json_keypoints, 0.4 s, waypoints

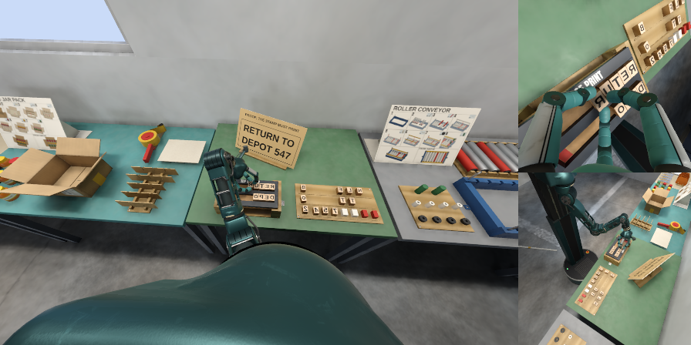R 475 160 937, 12 -53 -84, -76 -59 26, 24, tips 0 -24 152, 11 6 148, -21 12 152. Base. Camera 101 20 1554, 57 16 -81, 27 -96 0
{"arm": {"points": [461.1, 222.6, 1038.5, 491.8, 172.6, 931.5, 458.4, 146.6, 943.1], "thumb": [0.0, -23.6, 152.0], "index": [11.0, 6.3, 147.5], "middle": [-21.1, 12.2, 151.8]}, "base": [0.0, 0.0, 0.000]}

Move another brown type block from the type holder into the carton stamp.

{"arm": {"points": [461.8, 219.9, 1030.1, 487.1, 165.6, 925.1, 464.8, 148.2, 932.8], "thumb": [0.0, -15.3, 148.9], "index": [11.1, 6.6, 147.2], "middle": [-11.5, 6.2, 147.2]}}
